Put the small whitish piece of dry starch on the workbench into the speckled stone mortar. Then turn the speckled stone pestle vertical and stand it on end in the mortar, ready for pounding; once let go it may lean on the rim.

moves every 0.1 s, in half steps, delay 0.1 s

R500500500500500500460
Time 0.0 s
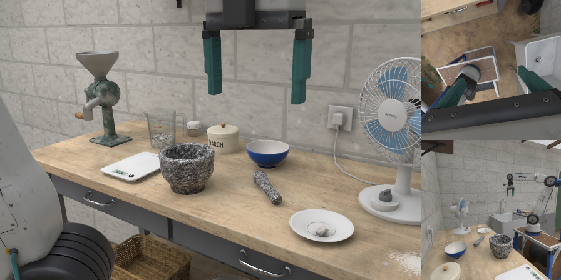C518 R512529371500600500581500441110

R505504508500500500460
R513508520500498500460
R527518540500496500460
R540530560500494500467
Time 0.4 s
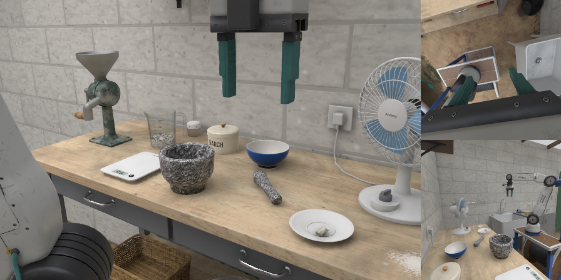C518 R514530375500600500581500441070

R548540572500492500500
R552548576500492500500
R552554576503492499500
R550558575503490499500
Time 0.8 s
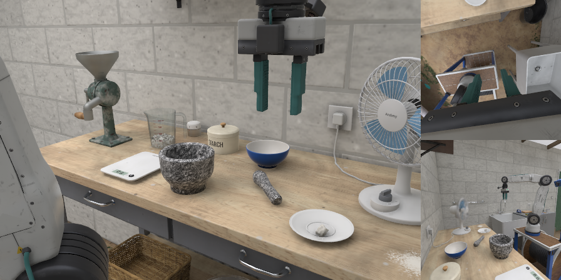C518 R525540391500600499584500446041

R547560573500490500500
R548564572500492500500
R547568569503492499500
R545570568503492499500
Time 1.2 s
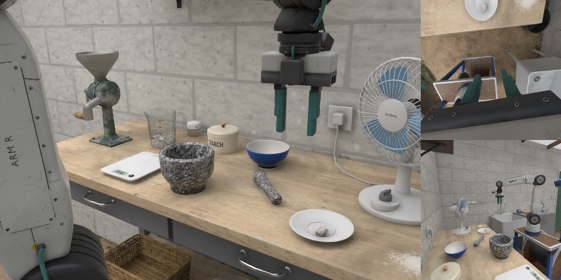C518 R535553407500600499588500452041

R545572565501492498500
R545574565501492498500
R541576563500490500500
R540578560500490500500
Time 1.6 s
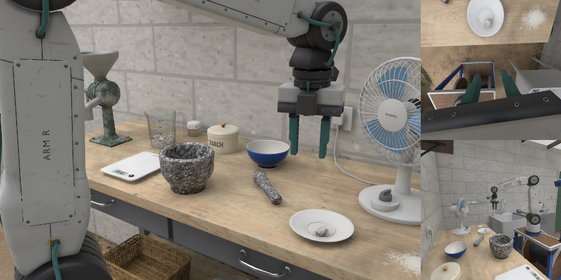C518 R545570422500600499591500458041

R540578557501492498500
R538580556503492499500
R537584554503492499500
R535586550501492498500
